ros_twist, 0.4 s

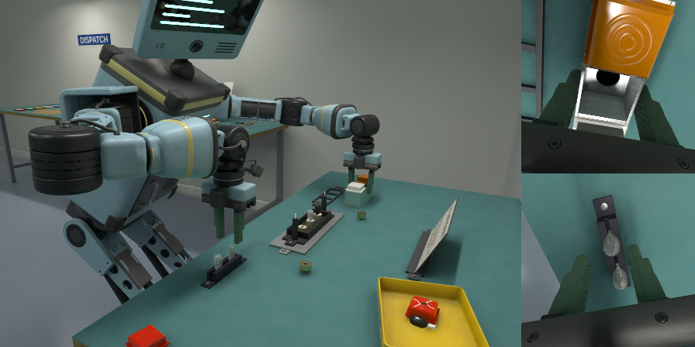R 381 -284 79, 0 -2 -100, 97 -25 0, 38. L 639 244 44, 1 0 -100, 97 -25 1, 50. Base. Camera 668 -997 442, -28 92 -28, 96 29 0

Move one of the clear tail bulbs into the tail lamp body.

right_twist: {linear: {x: 0.009, y: 0.001, z: -0.077}, angular: {x: 0.00, y: 0.00, z: 0.02}}
right_gripper: {position: 0.038}
left_twist: {linear: {x: 0.000, y: 0.000, z: 0.000}, angular: {x: 0.00, y: 0.00, z: 0.00}}
left_gripper: {position: 0.047}
cmd_vel: {linear: {x: 0.000, y: 0.000}, angular: {z: 0.000}}
